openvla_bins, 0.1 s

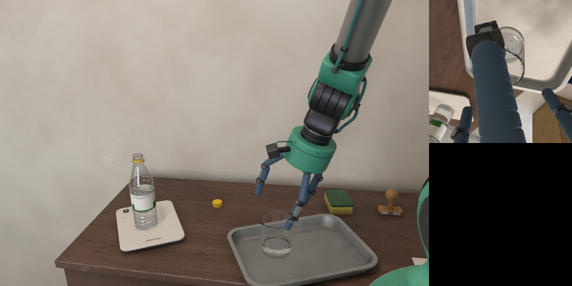R 162 152 931, -25 83 50, 83 45 -32, 122. Camera 614, -5 -93 -36

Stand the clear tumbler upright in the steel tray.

128 119 124 128 128 128 249
